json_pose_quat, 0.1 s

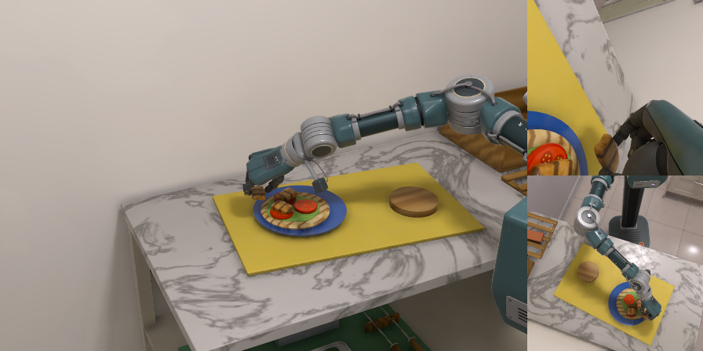R 756 -16 81, 50 -27 -82, 48 88 0, 15, tips 15 27 124, 15 71 125, 6 44 68, -10 41 60, -22 41 54. Base. Camera -252 973 920, 62 -61 -49, -71 -70 -1
{"arm": {"position": [0.756, -0.016, 0.081], "rotation": [0.290, 0.238, 0.924, -0.073], "gripper": 0.015, "thumb": [0.015, 0.027, 0.124], "index": [0.015, 0.071, 0.125], "middle": [0.006, 0.044, 0.068], "ring": [-0.010, 0.041, 0.060], "little": [-0.022, 0.041, 0.054]}, "base": [0.000, 0.000, 0.000]}

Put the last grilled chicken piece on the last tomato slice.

{"arm": {"position": [0.721, -0.052, 0.081], "rotation": [0.294, 0.165, 0.940, -0.049], "gripper": 0.000, "thumb": [0.015, 0.032, 0.123], "index": [0.015, 0.068, 0.124], "little": [-0.021, 0.041, 0.054]}}
